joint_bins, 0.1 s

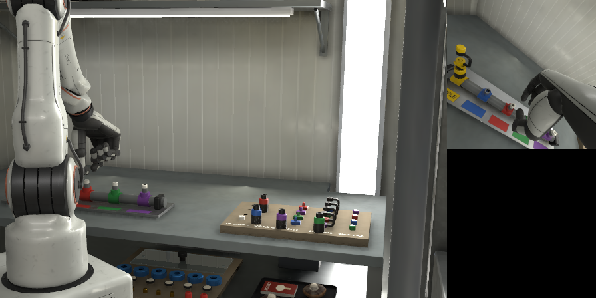R joints -52 -1 125 -41 29 42, 406 399 92, 0 0 -100, 87 50 0, 12, tips 25 44 155, 25 91 157, 9 63 104, -14 58 92, -31 56 84. Torso joints 459. Base. Camera -445 -993 472, 69 70 -19, 71 -70 1

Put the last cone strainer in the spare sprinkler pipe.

140 122 133 148 123 100 22 128 128 128 128 128 128 128 127 129 128 128 128 128 128 128 128 128 128 128
